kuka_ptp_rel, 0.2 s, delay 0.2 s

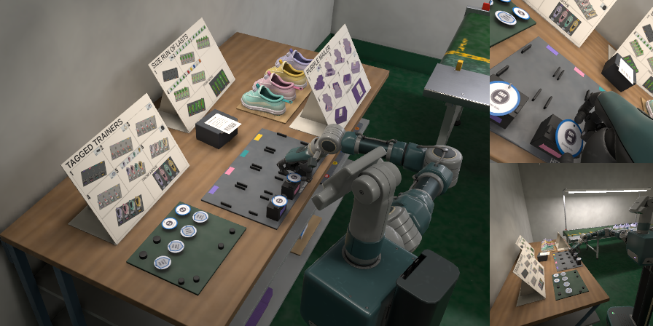R joints 44 82 -50 102 80 -49 5, 521 -385 895, 1 -1 -100, 97 25 0, 27, tips 16 18 107, 16 76 107, 6 43 72, -10 40 64, -21 39 58. Torso joints 650. Base. Camera -296 718 2115, 52 -55 -65, -72 -69 0

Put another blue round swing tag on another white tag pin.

PTP_REL {A1 -0.03, A2 -0.04, A3 -0.01, A4 -0.07, A5 -0.01, A6 0.04, A7 -0.04}
GRIP(25.8)
